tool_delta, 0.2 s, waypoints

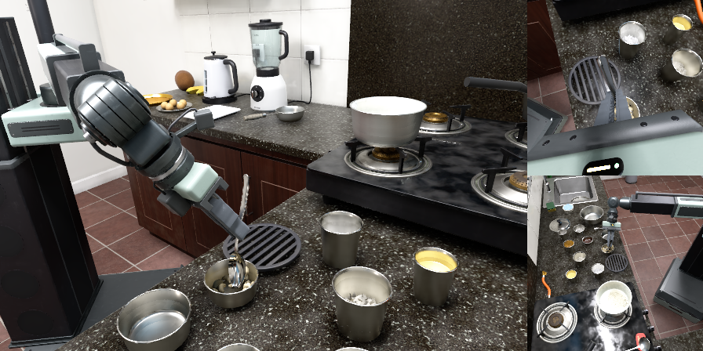R -59 324 512, 50 83 24, 65 -18 -74, 7. Camera 429, -2 41 91, 100 5 0

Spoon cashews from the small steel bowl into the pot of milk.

R498499504500500500494
